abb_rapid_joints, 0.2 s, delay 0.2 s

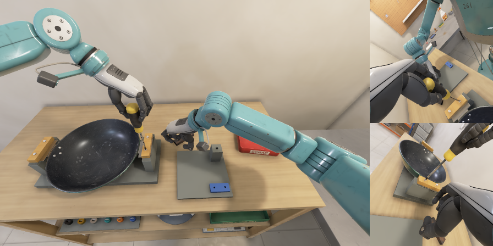R joints 62 24 -63 105 56 -71 8, 459 2 142, 0 0 -100, 48 88 0, 23, tips 16 21 106, 17 73 108, 6 44 74. L joints 104 43 -87 97 122 -70 -46, 458 116 296, 1 0 -100, 12 99 0, 23, tips 15 -25 125, 25 -63 125, 7 -63 126. Torso joints 321. Base. Head -3 46. Camera 145 -5 578, 70 -4 -72, -5 -100 0
T_ROB_R: MoveAbsJ [61.9,24.0,-63.2,105.4,56.2,-70.7,8.4], vmax, fine, tool0;
T_ROB_R: g_MoveTo 22.9;
T_ROB_R: Set_thumb [16.3,20.6,106.3];
T_ROB_R: Set_index [16.8,73.3,108.1];
T_ROB_R: Set_middle [6.5,43.7,74.1];
T_ROB_L: MoveAbsJ [103.7,43.1,-86.7,96.5,121.9,-70.3,-46.1], vmax, fine, tool0;
T_ROB_L: g_MoveTo 22.7;
T_ROB_L: Set_thumb [15.3,-25.4,124.6];
T_ROB_L: Set_index [24.7,-63.4,125.5];
T_ROB_L: Set_middle [6.6,-62.7,125.7];
Set_torso [321.0];
Set_base [0.0,0.0,0.0];
Set_head [-2.9,45.7];

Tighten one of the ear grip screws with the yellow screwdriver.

T_ROB_R: MoveAbsJ [62.1,24.0,-63.1,105.5,56.4,-70.9,8.4], vmax, fine, tool0;
T_ROB_R: Set_thumb [16.2,20.5,106.3];
T_ROB_R: Set_index [17.1,73.7,108.1];
T_ROB_R: Set_middle [6.5,43.7,74.3];
T_ROB_L: MoveAbsJ [112.2,49.4,-94.4,113.2,99.7,-56.0,3.9], vmax, fine, tool0;
T_ROB_L: g_MoveTo 7.7;
T_ROB_L: Set_thumb [17.3,-43.8,119.7];
T_ROB_L: Set_index [22.7,-53.4,122.5];
T_ROB_L: Set_middle [5.6,-55.7,122.7];
Set_torso [319.7];
Set_base [0.0,0.1,0.0];
